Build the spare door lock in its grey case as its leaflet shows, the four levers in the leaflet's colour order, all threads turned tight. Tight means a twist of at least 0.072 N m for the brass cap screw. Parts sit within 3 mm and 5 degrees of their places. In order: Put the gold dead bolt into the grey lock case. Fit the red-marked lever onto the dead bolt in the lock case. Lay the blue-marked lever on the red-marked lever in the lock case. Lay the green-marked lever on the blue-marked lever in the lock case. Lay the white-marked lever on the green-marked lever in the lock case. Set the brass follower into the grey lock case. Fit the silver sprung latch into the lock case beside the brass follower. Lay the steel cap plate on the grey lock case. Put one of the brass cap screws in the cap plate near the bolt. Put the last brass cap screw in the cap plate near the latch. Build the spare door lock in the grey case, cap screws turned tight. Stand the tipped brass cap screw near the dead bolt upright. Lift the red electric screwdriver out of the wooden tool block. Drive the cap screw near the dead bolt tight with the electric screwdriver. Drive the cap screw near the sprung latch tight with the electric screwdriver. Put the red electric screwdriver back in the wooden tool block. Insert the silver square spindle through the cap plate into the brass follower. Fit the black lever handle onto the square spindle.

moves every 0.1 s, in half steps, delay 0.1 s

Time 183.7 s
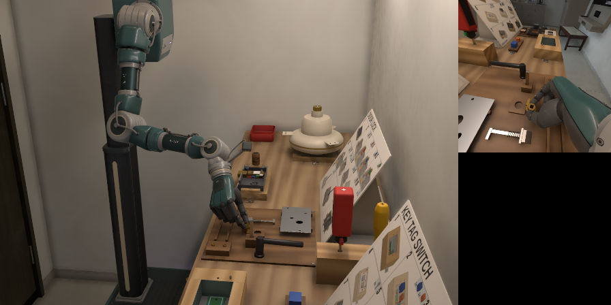C520 R508661563549586486471501404004t515534624i515562625m507544568r490540561l479540555e418614635

R506440554501496502500t501507498i501493498m500500497r500501497l500501498e486500504
R510444582500494504500i501492498e487504514
R512458604500494504500t501509497i501491497m500501498l500501499e490510527
R515472614500494504500t501511497i502489497m500501498r499501499l500500499e496514537
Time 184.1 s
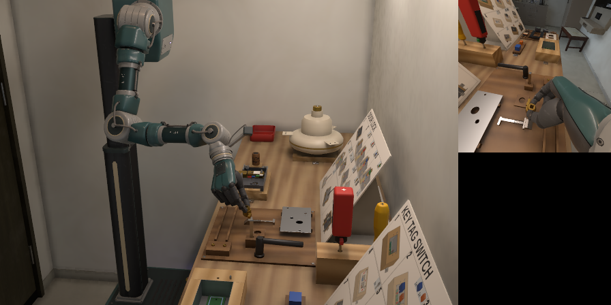C520 R509651573548587488473501404004t515534624i515562626m507544565r490541557l478541552e415614637

R515484618500494504500t501512496i502488496l500500499e499516542
R514486617500492504500t501514496i502487496r499501499e504516544
R514490617500492504500t502515495i502485495r500501499e507516544
R514492617501492506500e510514545
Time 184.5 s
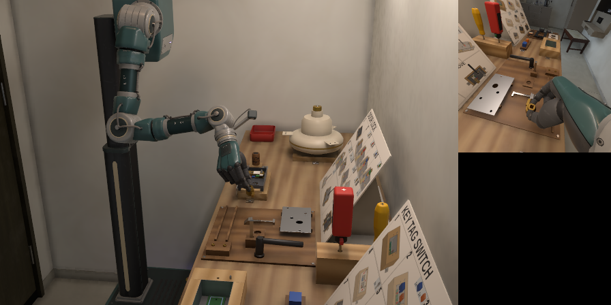C520 R512646596546588490478500403004t515534624i515561626m507545563r490542556l478542551e415617645

R515494618501492506500e513512546
R516498616500492504500e513508527
R514510608502494503500t501510497i501489497m500500499e511504512
R512524592502496503500t501508498i501491498e510504513
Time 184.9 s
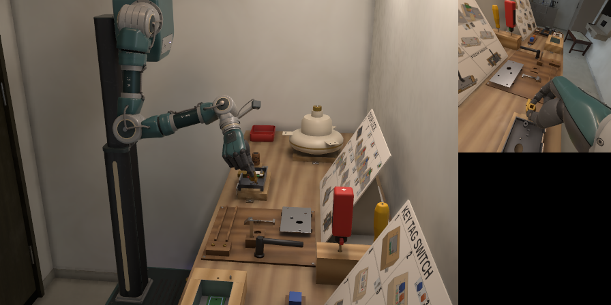C520 R516645620543590492483500401004t515534624i515561626m507545563r490543556l478542551e417620654

R508532567501496502500t501510497i502489497e506502506
R504532544t501509498i501490497e503498489
R499520519t501507498i501492497m500500501e500496484
Ri501493498m500500502r500500501l501500501e499498491
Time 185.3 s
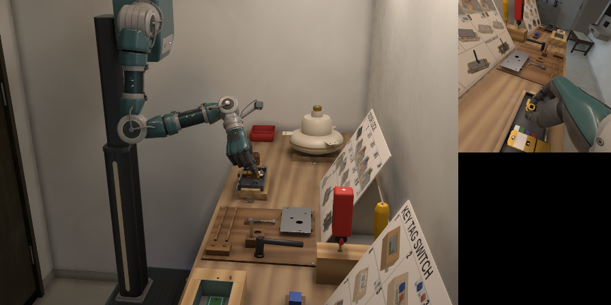C520 R518651634542591493485500401004t515534624i515561626m507545562r490543556l478542551e419620655

hold
R499498503
Rm500500501r500500501
R499502503
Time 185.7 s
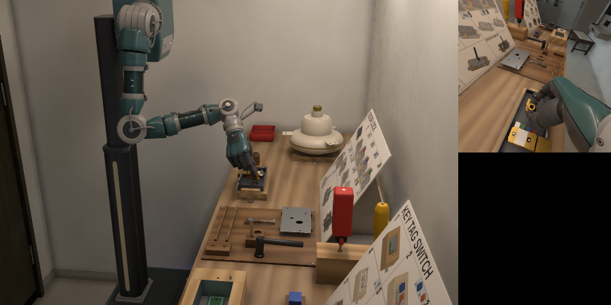C520 R518652635542591494485500401005t515534624i515562626m507545564r490542557l479542552e419620654

R498506501499502498500
R497510502498502497500
R498508504
R498506504
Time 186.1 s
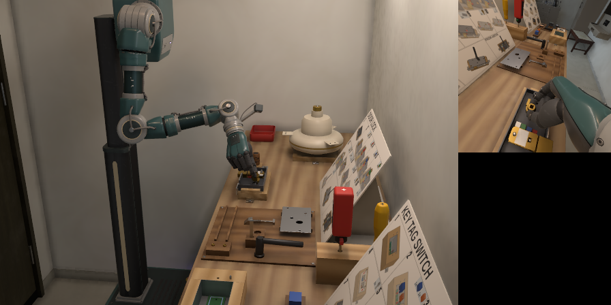C520 R518654635542590493485500401005t515534624i515562626m507545565r490542558l479542552e418620654

R499504503
R498504501
hold
hold
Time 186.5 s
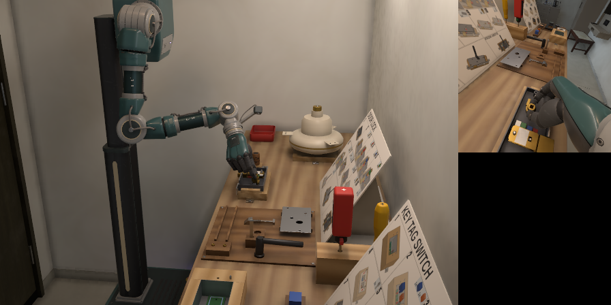C520 R518655635543590493485499401005t515534624i515562626m507545565r490542558l479542552e418620654

hold
R498498504497502499500
R498500504
R498502504497500499500
R498504501
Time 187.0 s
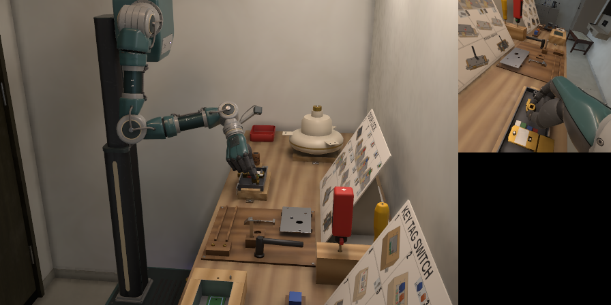C520 R518655635543590491484498401005t515534624i515562626m507545565r490542558l479542552e418620655

R498506501
R498504501
hold
hold
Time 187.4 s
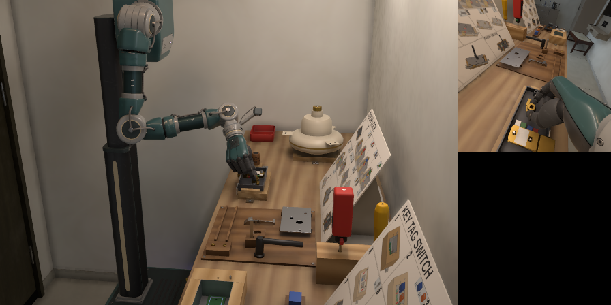C520 R518656635543590491484498401005t515534624i515562626m507545565r490542558l479542552e418620655

R499500503t501505499i501494498
Rt500502500i500498500
Rt500499500i500501500
Rt500499500i500502500
Rt500498500i500502500
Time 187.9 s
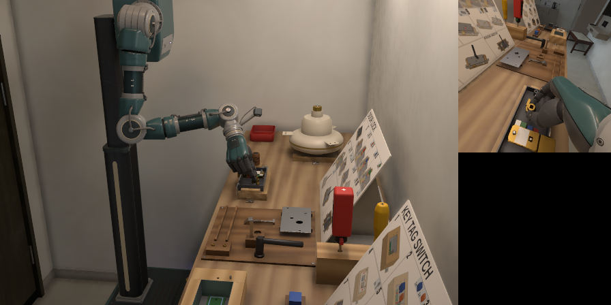C520 R518656635543590491484498401006t515533625i515563626m507545565r490542558l479542552e418620655

Rt500498500i500502500
Rt500496500i499504500
Ri500502500m500500502r500498503l500499502
Rm499499507r500498504l501497503
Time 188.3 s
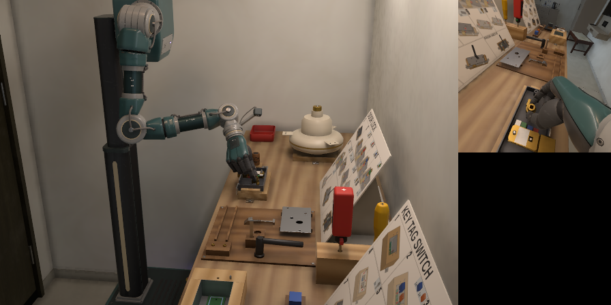C520 R518656635543590491484498401010t515530625i515565626m507545565r490542558l479542552e418620655

Rr500498504l501497504
Rm499500504r500498503
Rm500500502r500499503l500500502
R497494502m500500502l500500502
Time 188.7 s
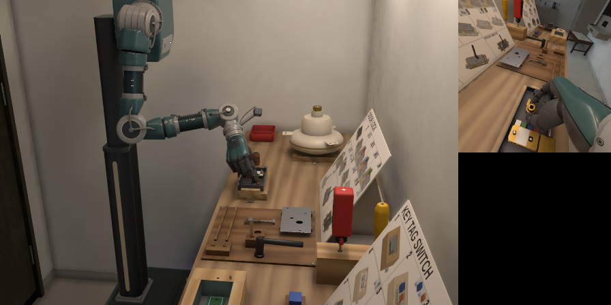C520 R518656635543590491484498401012t515528625i515567626m506544571r490540562l479538556e418620655

R497470502r500500502
R498448501m500500502l500500502
R498456501m500500502r500501501
R499480503r500501501
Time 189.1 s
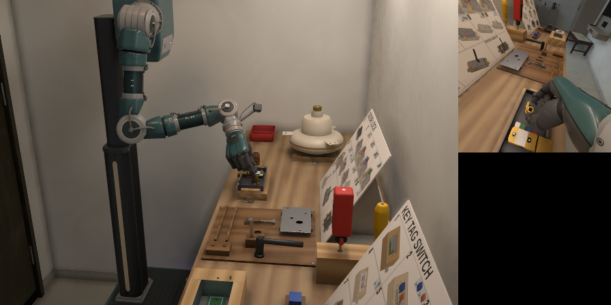C520 R517651635543590491484498401012t515528625i515567626m506544573r490539565l479538558e418620655

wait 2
Rr500500501l500500501
Rt500499500i499501500
Rt500490501i499511501
Rt500476502i499525501
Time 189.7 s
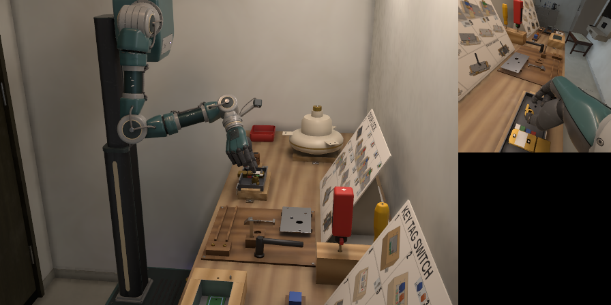C520 R518649635543590491484498401013t515527625i515567626m506544574r490540566l479539560e419620655

Rt501469500i500534498
Rt500469497
Ri501516496
Ri501507498
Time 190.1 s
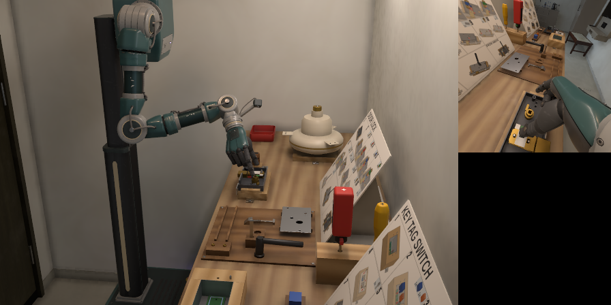C520 R518649635543590491484498401063t515494625i515601625m506544574r490540566l479539560e419620655

hold
Ri500501500
hold
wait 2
R497482488499500503500t500502501i500493502e506496483
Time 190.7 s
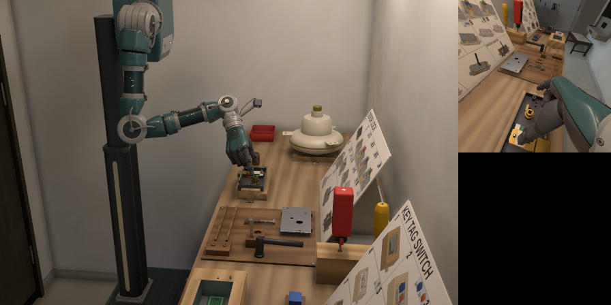C520 R518649635543590491484498401071t515488623i515606624m506544574r490540566l479539560e419620655

R499468470499500505500t500507501i500487502e512494472
R500470440498500508500t500511501i500484498e515492461
R498490420494502510500t500514501i500488495e512490456
R498506404491502512500i500490488e509486451
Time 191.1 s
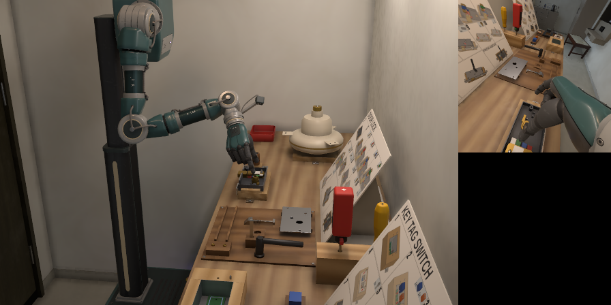C520 R517644626539591490484496401057t515495624i515590624m506544574r490540566l479539560e420619650

R497516403490502510500i501489484e507484452
R498522400493502511500t500501497i501489487e508482454
R499526402496500514500t500504493i501490493e512482454
R499528402500498516500t501510486i501490499e519480452
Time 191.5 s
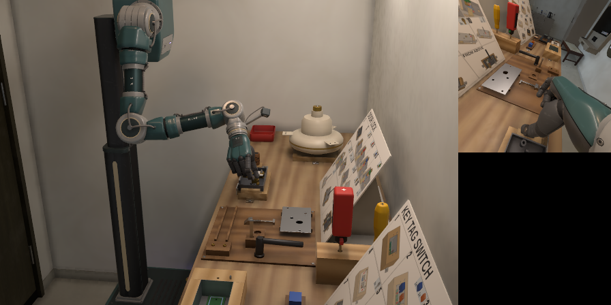C520 R517648606531594485483490402040t515504624i516576608m506544574r490540566l479539560e422616641

R498530400504498519500t501511484i501489501e521478453
R497530403507498519500t501510487i501495500e528476456
R499532410507498517500t501509494i501496500e530476460
R499530427508498514500t501509498
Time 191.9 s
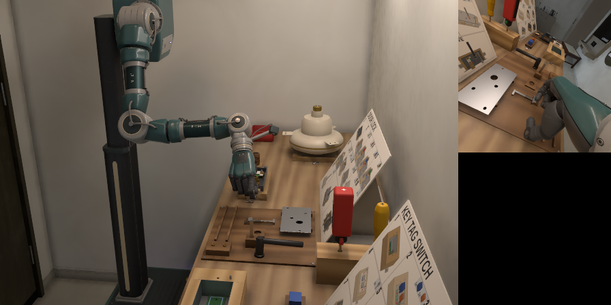C520 R516655585519597489486491401022t516517607i517566608m506544574r490540566l479539560e426612632

R499526443506500510500t501511499i500498500
R498514469503500505500t500501499i500496498m500500499r500500499l500501499
R497506490t500499500i500499500m500500499r499500500
Rt500501500m500501500
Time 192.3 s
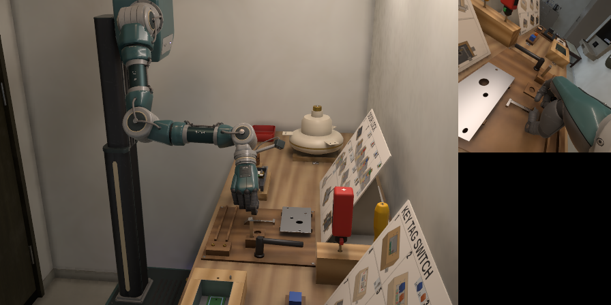C520 R516660575513599493487494401013t517526606i518563607m506544574r490540566l479539559e431609627

Rm500500501l500500501
Rt501505500
R499508503t500504498i500496498m500500499r501500499l501500500
R498526504t500502500i499500500m500500499r501500500
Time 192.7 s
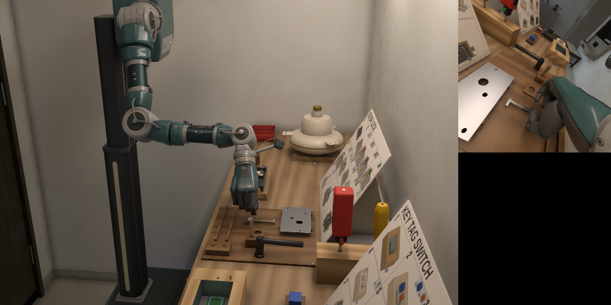C520 R516660575513599492487494401010t517528606i518564608m506544574r489540566l478539560e431609627

R498538504i500501500m499500500
R498538504500498500500m500500501
R499526503
hold
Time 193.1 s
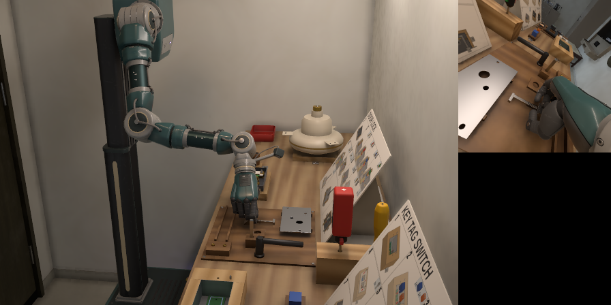C520 R516667575513599493488494401009t517530606i518564608m506544574r490540566l479539559e432610628

hold
hold
Rt500505500i500495500
hold
Ri500495500
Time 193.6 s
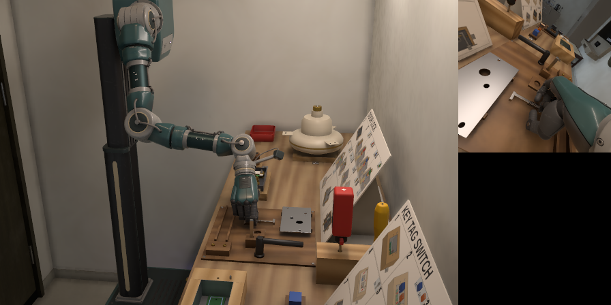C520 R516668575513599493488494401008t517530606i518564608m506544574r490540566l479539559e432610629

Ri501495500
Ri500495500
Rt500501500i500499500
Rt501502500i500502500
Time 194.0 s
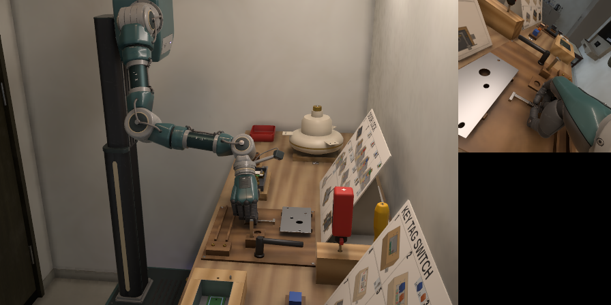C520 R516668575513599493488494401000t517535606i519557608m506544574r490540566l479539559e432610629

Rt501503500
Rt501500499i501497499r500500499
Rt500502498i501493498m500500497r500500497l500500498
hold
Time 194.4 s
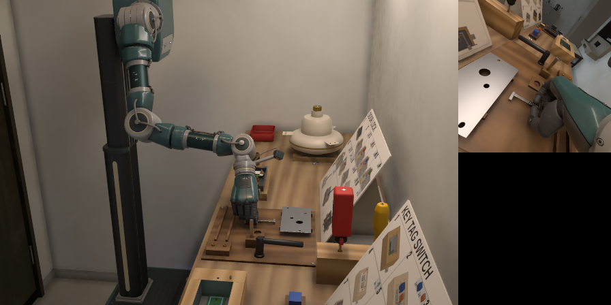C520 R516668575513599493488494401000t518536606i519558608m506544574r490540566l479539559e432610629

Rt500504498m500500497r500500497l500500497
Rm500500497r500500497
Rm500500497l501500498
Rm500500497r500500497l501501498
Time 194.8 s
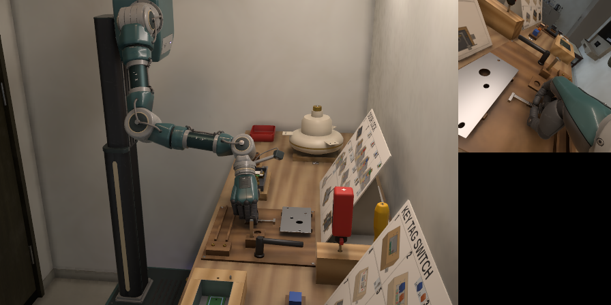C520 R516668575513599493488494401000t518535606i519556608m506544570r491540562l479540556e432610629

Rm500500497r500500497l500501498
R498496501
R498492501m500500497r499501497l500500498
R498488501
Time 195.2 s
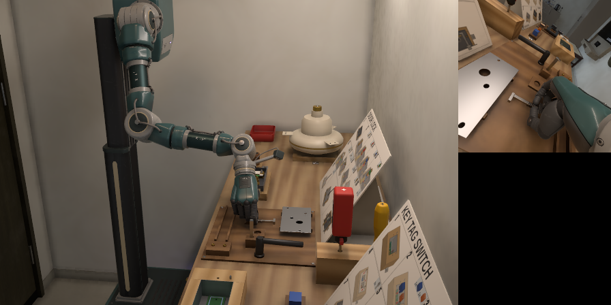C520 R516668575513599493488494401000t518535606i519556608m506544567r491540559l479541554e432610629

R497486502i501495497m500500497l500501498
R497484502
R499484503m500501498r500501499
R499488503
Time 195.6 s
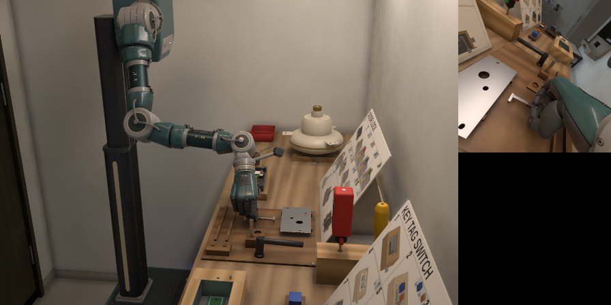C520 R516666575513599493488494401000t518535606i519556608m506544564r490541557l478541552e432610628

hold
Rr500502499l500500499
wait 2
R496474514498502501500
R495452524497502499500
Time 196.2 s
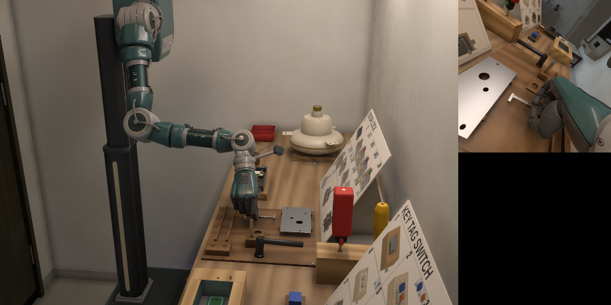C520 R516665575513599493488494401000t518535606i519556608m506545563r490543556l478541551e432610628

R496458521497500499500
R495484512
hold
hold
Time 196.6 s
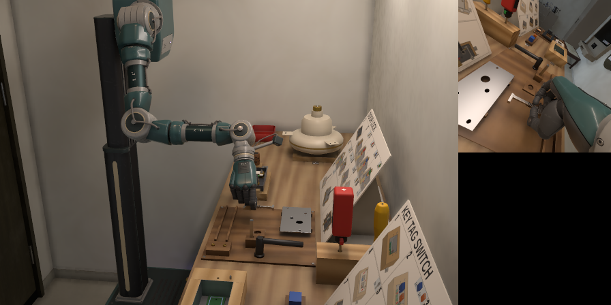C520 R515658578513599491488493401000t518535606i519556608m506545563r490543556l478541551e430610628

hold
R499496503
Re510516529
R498496501e518528555
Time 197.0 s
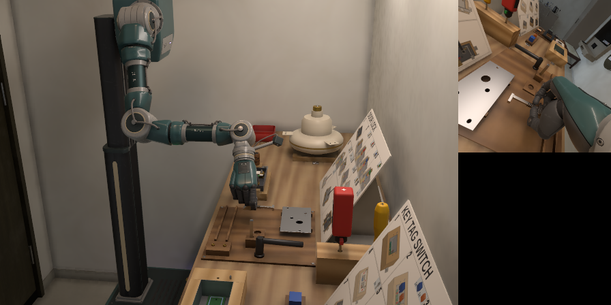C520 R516658578513599491488493401000t518535606i519556608m506545563r490543556l478541551e430610628

Re525532567
Re527526563
Re528520560
hold
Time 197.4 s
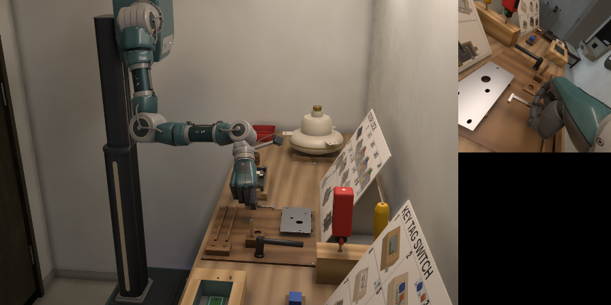C520 R516658578513599492488493401000t518535606i519556608m506545563r490543556l478541551e434616640

hold
Re505502504
hold
hold
